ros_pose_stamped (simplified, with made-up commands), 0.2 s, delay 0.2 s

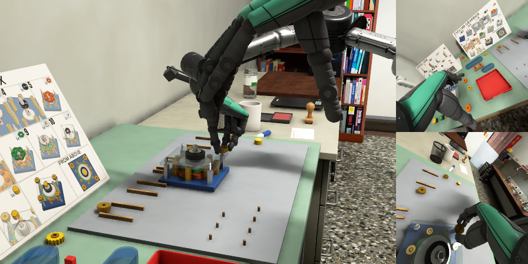R 561 -265 78, 1 0 -100, -50 -86 0, 21, tips 13 28 124, 24 64 125, 6 64 125, -10 42 57, -22 41 51. L 423 293 307, 0 0 -100, -100 0 0, 96, tips 15 12 123, 21 -106 124, 4 -106 125, -13 -107 122, -28 -104 102. Base. Camera 401 732 408, 21 -94 -28, -98 -22 1
right_pose: {position: {x: 0.5612, y: -0.2651, z: 0.0782}, orientation: {x: 0.966, y: -0.260, z: 0.005, w: 0.001}}
right_gripper: {position: 0.0206}
right_thumb: {thumb_x: 0.0129, thumb_y: 0.0280, thumb_z: 0.1244}
right_index: {index_x: 0.0240, index_y: 0.0637, index_z: 0.1252}
right_middle: {middle_x: 0.0060, middle_y: 0.0636, middle_z: 0.1254}
right_ring: {ring_x: -0.0100, ring_y: 0.0420, ring_z: 0.0565}
right_little: {little_x: -0.0221, little_y: 0.0412, little_z: 0.0512}
left_pose: {position: {x: 0.4234, y: 0.2930, z: 0.3074}, orientation: {x: -0.707, y: 0.707, z: -0.001, w: 0.000}}
left_gripper: {position: 0.0960}
left_thumb: {thumb_x: 0.0151, thumb_y: 0.0120, thumb_z: 0.1231}
left_index: {index_x: 0.0211, index_y: -0.1057, index_z: 0.1242}
left_middle: {middle_x: 0.0040, middle_y: -0.1062, middle_z: 0.1253}
left_ring: {ring_x: -0.0125, ring_y: -0.1069, ring_z: 0.1216}
left_little: {little_x: -0.0281, little_y: -0.1044, little_z: 0.1022}
base: {forward: 0.0000, left: 0.0000, turn_left: 0.000}

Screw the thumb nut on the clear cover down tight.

right_pose: {position: {x: 0.5610, y: -0.2655, z: 0.0781}, orientation: {x: 0.996, y: -0.088, z: 0.005, w: 0.000}}
right_gripper: {position: 0.0269}
right_thumb: {thumb_x: 0.0140, thumb_y: 0.0246, thumb_z: 0.1244}
right_index: {index_x: 0.0240, index_y: 0.0667, index_z: 0.1252}
right_middle: {middle_x: 0.0060, middle_y: 0.0669, middle_z: 0.1251}
right_ring: {ring_x: -0.0104, ring_y: 0.0414, ring_z: 0.0568}
right_little: {little_x: -0.0219, little_y: 0.0409, little_z: 0.0520}
left_pose: {position: {x: 0.4230, y: 0.2924, z: 0.3070}, orientation: {x: -0.707, y: 0.707, z: 0.000, w: 0.000}}
base: {forward: -0.0001, left: -0.0001, turn_left: 0.000}
